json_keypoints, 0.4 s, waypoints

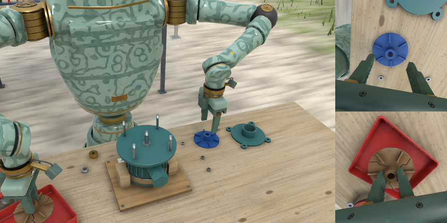R 511 -324 87, 0 0 -100, 94 -34 0, 23. L 369 259 78, 1 0 -100, 100 -1 1, 64. Base. Camera 1072 -221 720, -74 34 -58, 39 92 4
{"right": {"points": [511.0, -323.4, 206.8, 490.2, -316.6, 86.8, 530.9, -331.3, 86.8]}, "left": {"points": [367.3, 258.5, 197.9, 410.5, 258.3, 78.4, 327.0, 259.3, 77.4]}, "base": [0.0, 0.0, 0.000]}

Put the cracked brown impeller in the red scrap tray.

{"right": {"points": [510.6, -330.3, 180.8, 500.6, -327.4, 60.8, 519.6, -334.2, 60.8]}, "left": {"points": [366.6, 259.4, 198.0, 410.0, 259.2, 78.5, 326.4, 259.2, 77.4]}, "base": [0.1, 0.0, 0.000]}
